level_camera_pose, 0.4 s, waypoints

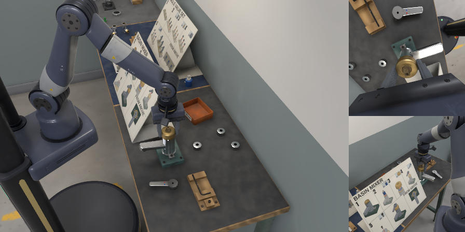R -27 861 814, 0 100 0, -98 0 -20, 53. Base. Camera 1870, 0 69 72, 100 1 0
R493715453500600500402500480053 B500500500

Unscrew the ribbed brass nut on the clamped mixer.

R493715453500600500450500414043
